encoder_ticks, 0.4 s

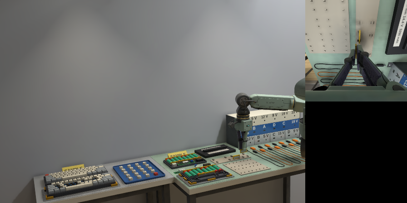R joints 66 103 -78 114 -74 96 -26, 656 -57 868, 0 0 -100, 97 -25 0, 3. Torso joints 562. Camera -548 1328 1453, 81 -56 -18, -58 -82 -6
2803,3217,1164,3341,1211,3138,1755,3,562

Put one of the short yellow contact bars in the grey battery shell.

2686,3258,1177,3396,1261,3112,1931,0,562
